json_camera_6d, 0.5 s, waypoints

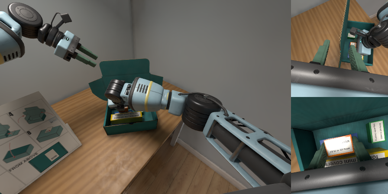R -129 61 607, -6 41 91, 99 -12 12, 54. L -228 -161 462, 68 34 65, 15 80 -58, 44. Base. Head -8 42. Camera 1328, 0 -74 -67
{"right": {"position": [-0.129, 0.061, 0.607], "rotation": [-0.161, -0.902, 0.401, 0.985, -0.123, 0.119], "gripper": 0.054}, "left": {"position": [-0.228, -0.161, 0.462], "rotation": [0.718, -0.495, -0.490, 0.152, 0.798, -0.583], "gripper": 0.044}, "base": [0.000, 0.000, 0.000], "head": [-0.139, 0.733]}

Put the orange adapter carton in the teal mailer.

{"right": {"position": [-0.129, 0.085, 0.628], "rotation": [-0.159, -0.900, 0.405, 0.985, -0.120, 0.122], "gripper": 0.066}, "left": {"position": [-0.228, -0.161, 0.463], "rotation": [0.718, -0.495, -0.490, 0.152, 0.798, -0.584], "gripper": 0.044}, "base": [0.000, 0.000, 0.000], "head": [-0.140, 0.733]}
